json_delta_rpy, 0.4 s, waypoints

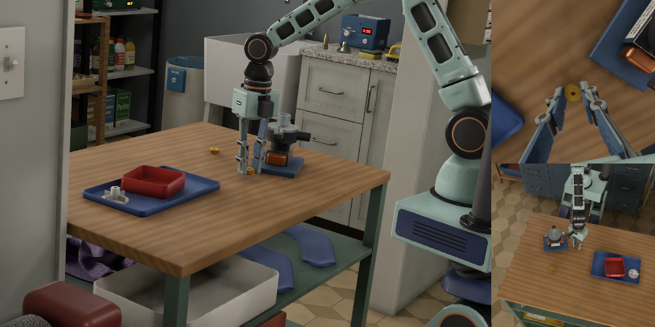R 506 155 917, 0 0 -100, -23 -97 0, 26. Base. Camera -704 1561 1469, 63 -72 -28, -73 -67 10

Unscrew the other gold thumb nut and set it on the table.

{"arm": {"position": {"x": 0.0, "y": 0.1, "z": -14.4}, "rotation": {"roll": 0.0, "pitch": -0.1, "yaw": 0.0}, "grip": 0.10}, "base": {"forward": -0.1, "left": -0.2, "turn_left": 0.0}}
